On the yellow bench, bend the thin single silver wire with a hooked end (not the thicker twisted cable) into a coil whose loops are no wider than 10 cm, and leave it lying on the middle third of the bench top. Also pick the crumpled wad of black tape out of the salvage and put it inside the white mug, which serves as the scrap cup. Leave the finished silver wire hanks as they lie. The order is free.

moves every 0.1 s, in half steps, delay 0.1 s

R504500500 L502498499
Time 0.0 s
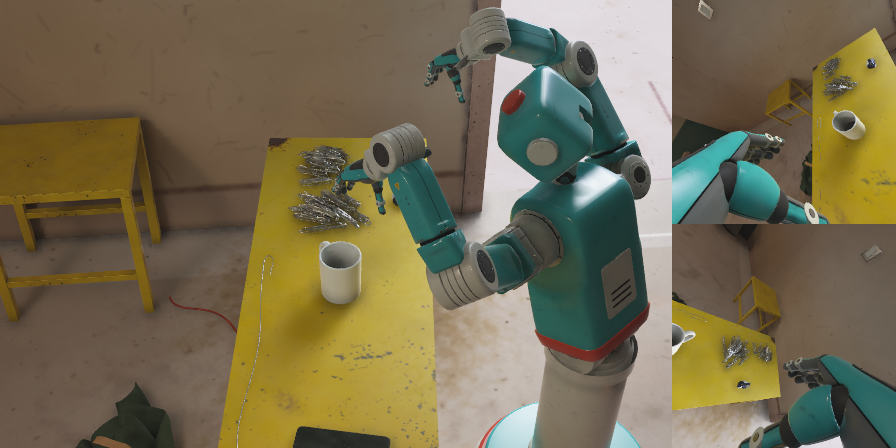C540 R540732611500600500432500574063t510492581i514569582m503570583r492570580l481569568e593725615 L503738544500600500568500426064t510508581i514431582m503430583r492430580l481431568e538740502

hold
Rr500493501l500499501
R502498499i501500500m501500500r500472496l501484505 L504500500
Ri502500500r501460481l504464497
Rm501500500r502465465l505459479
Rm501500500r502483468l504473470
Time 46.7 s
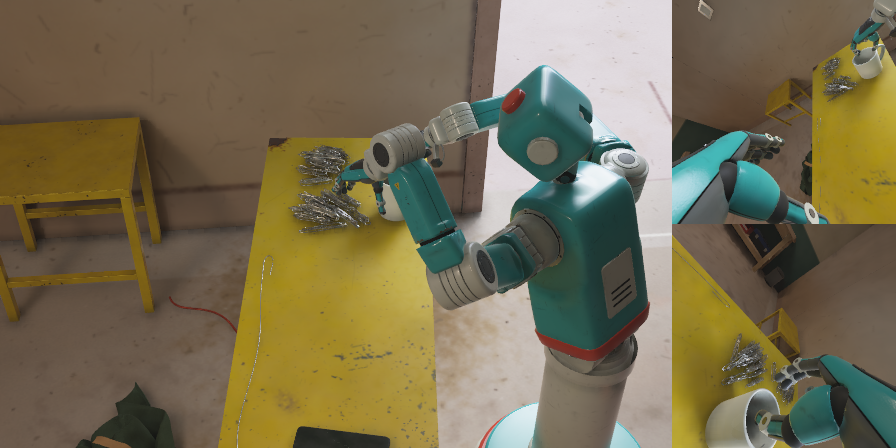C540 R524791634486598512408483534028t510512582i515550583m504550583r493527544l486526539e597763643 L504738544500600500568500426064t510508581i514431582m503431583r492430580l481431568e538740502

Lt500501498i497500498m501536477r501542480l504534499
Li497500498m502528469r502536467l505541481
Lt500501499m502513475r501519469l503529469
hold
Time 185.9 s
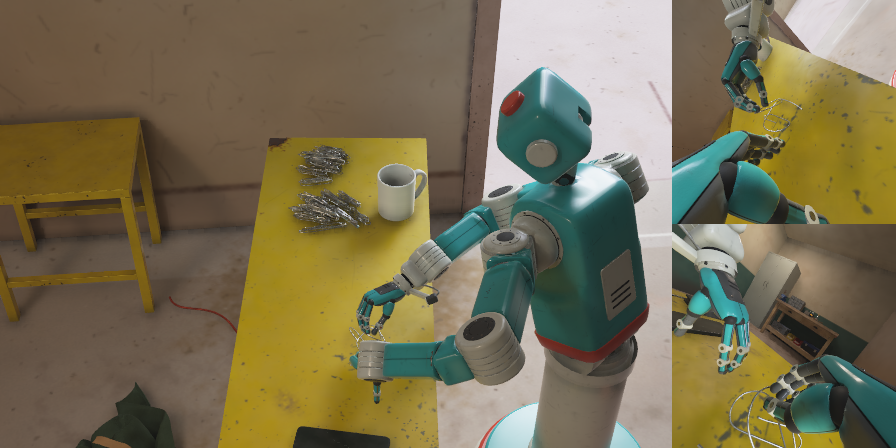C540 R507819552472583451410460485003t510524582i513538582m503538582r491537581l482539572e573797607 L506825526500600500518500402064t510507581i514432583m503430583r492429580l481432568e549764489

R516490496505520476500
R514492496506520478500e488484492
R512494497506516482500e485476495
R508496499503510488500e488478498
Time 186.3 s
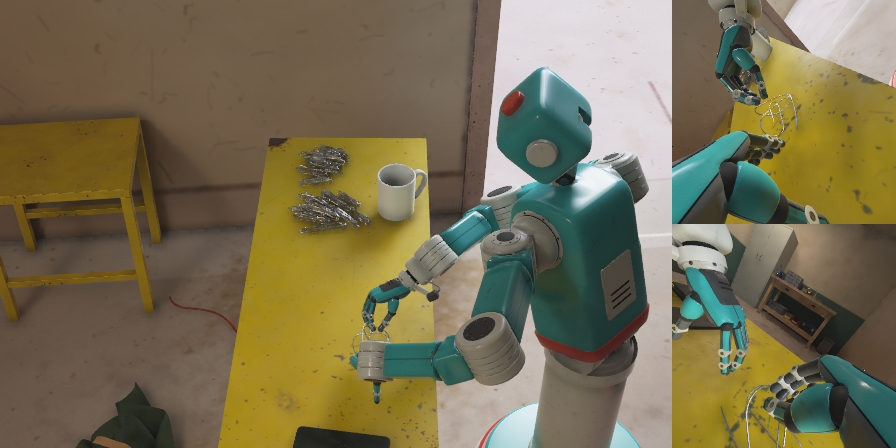C540 R509818551478588457404474495003t510524582i513538582m503538582r491537581l482539572e572796606 L506825526500600500518500402064t510507581i514432583m503430583r492429580l481432568e549764489

hold
hold
hold
hold
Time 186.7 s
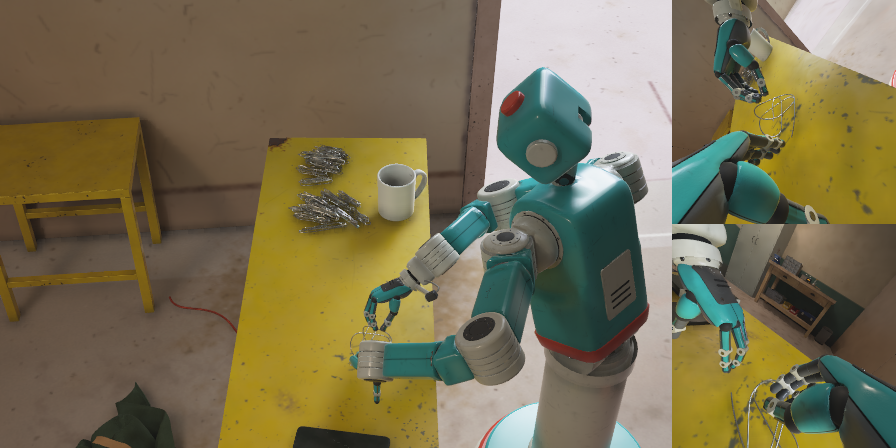C540 R510817551481589459402479499003t510524582i513538582m503538582r491537581l482539572e570793606 L506825526500600500518500402064t510507581i514432583m503430583r492429580l481432568e549764489

hold
hold
R504500498
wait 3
R503494501500498504500t500491500i500509500m500509500r501507499l500508500
R501492502498496512500
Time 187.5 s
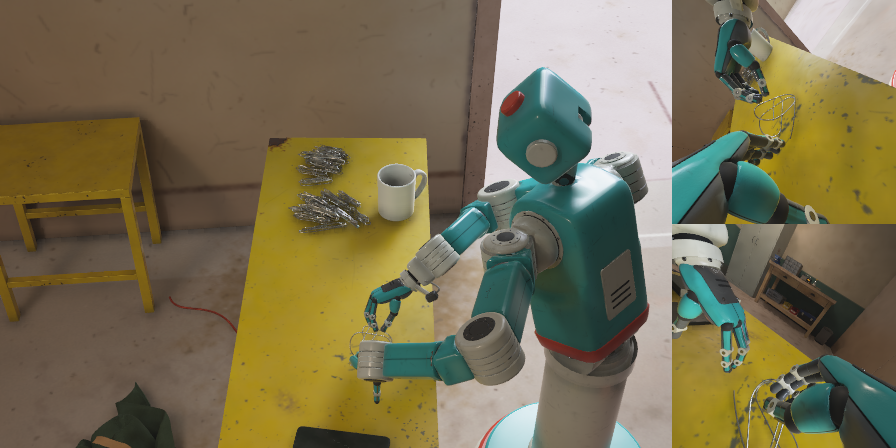C540 R510818551481589459402479499003t510524582i513538582m503538582r491537581l482539572e570793606 L506825526500600500518500402064t510507581i514432583m503430583r492429580l481432568e549764489

R500488500499492518500t500492500r500507500
R500486500499490522500r500505500l500504500
R494486500499490522500
R487488501500492520500r500502500
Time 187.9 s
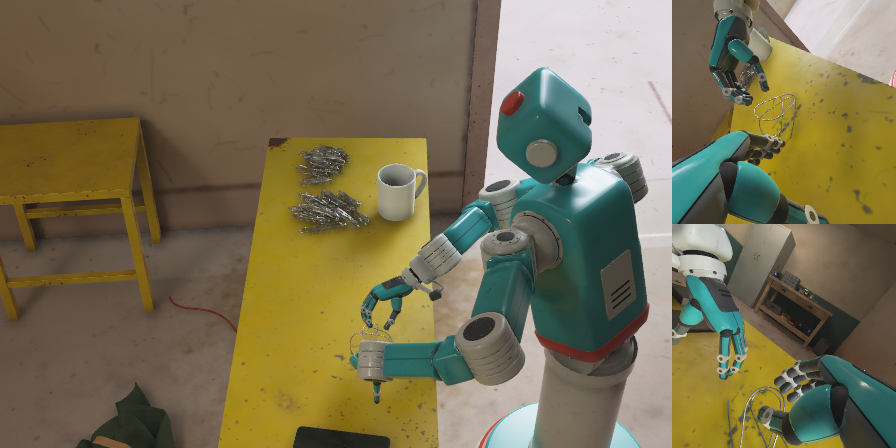C540 R509815551472586457406466493021t510516582i513546582m503547582r492546580l482547572e572795608 L506825526500600500518500402064t510507581i514432583m503430583r492429580l481432568e549764489

R479492502498496512500
R475498502
R479510502501500502500
R489520500
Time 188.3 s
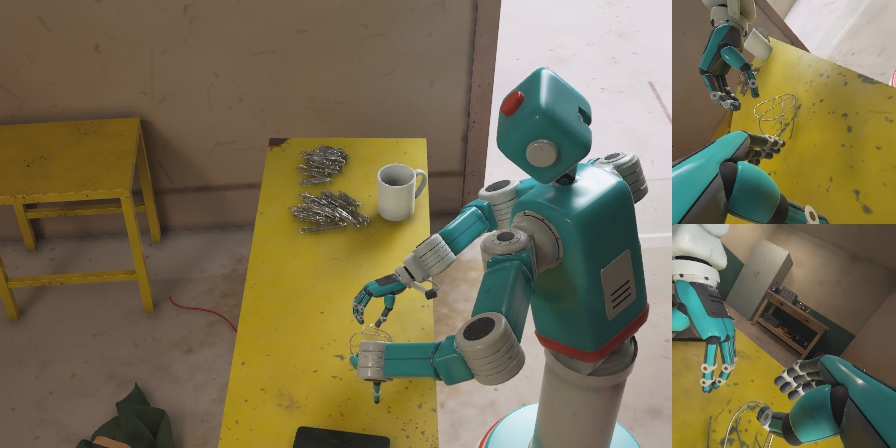C540 R505814551467583455409460491021t510515582i513547582m503547582r492547580l482548572e571794607 L506825526500600500518500402064t510507581i514432583m503430583r492429580l481432568e549764489

R497520499500500500500
R502514499
R503508501
R503506501
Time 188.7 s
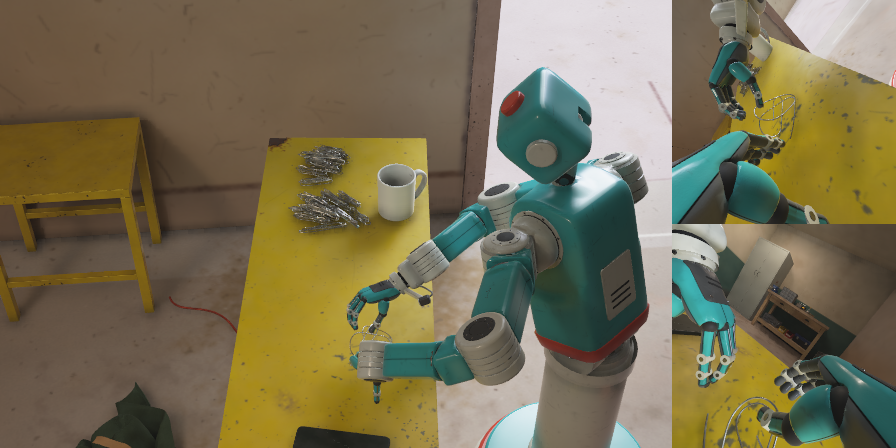C540 R503818551467583456409460491021t510515582i513547582m503547582r492547580l482548572e571795605 L506825526500600500518500402064t510507581i514432583m503430583r492429580l481432568e549764489

hold
hold
hold
Rt500505500i500496500m500496500r500495500l500496500
R504500498
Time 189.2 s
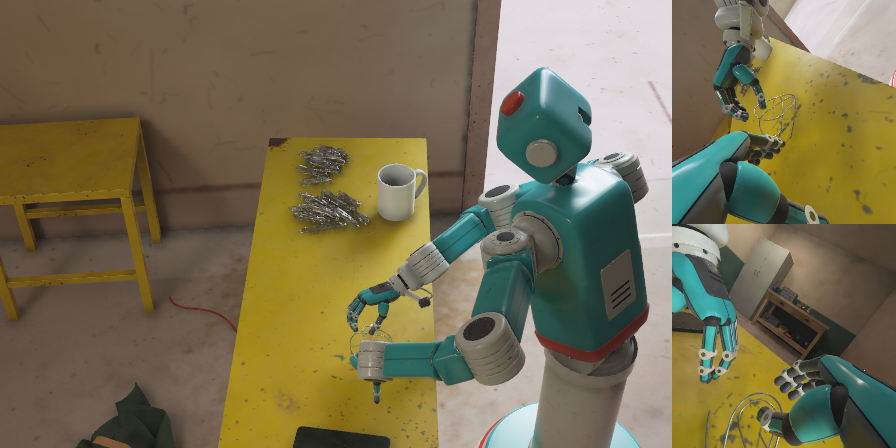C540 R503819552467583456409460491021t510515582i513547582m503547582r492547580l482548572e571795605 L506825526500600500518500402064t510507581i514432583m503430583r492429580l481432568e549764489

Rt500505500m500495500l500496500
Rt500504500i500496500m500495500r500495500l500494500
Rt500504500i500496500m500495500r500495500l500494500
Rt500504500m500495500l500494500
